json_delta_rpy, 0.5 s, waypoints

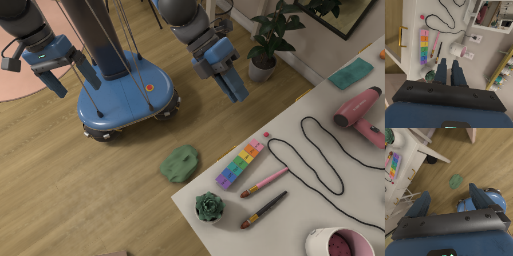R 486 -56 913, 36 14 -92, -34 -90 -27, 94. L 687 285 949, 72 33 -61, 55 26 79, 16. Camera 920 83 1395, -40 15 -90, 39 92 -2

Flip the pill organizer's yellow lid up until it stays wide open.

{"right": {"position": {"x": -0.2, "y": 0.0, "z": -121.2}}, "left": {"position": {"x": 13.1, "y": 1.2, "z": -120.7}, "rotation": {"roll": 1.9, "pitch": -1.6, "yaw": -3.0}}}
